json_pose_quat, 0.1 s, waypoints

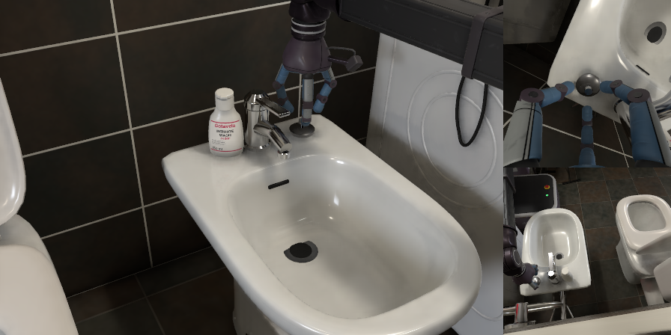R 166 -811 169, 0 0 -100, 100 4 0, 45, tips 0 -31 147, 27 15 147, -26 15 147. Camera 686 -32 680, -38 -73 -57, -88 47 -1
{"arm": {"position": [0.166, -0.811, 0.169], "rotation": [0.001, -0.694, -0.720, 0.002], "gripper": 0.045, "thumb": [0.000, -0.031, 0.147], "index": [0.027, 0.015, 0.147], "middle": [-0.026, 0.015, 0.147]}}

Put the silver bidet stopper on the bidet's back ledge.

{"arm": {"position": [0.166, -0.811, 0.217], "rotation": [0.000, -0.689, -0.725, 0.001], "gripper": 0.046, "thumb": [0.000, -0.030, 0.146], "index": [0.026, 0.015, 0.147], "middle": [-0.027, 0.015, 0.147]}}
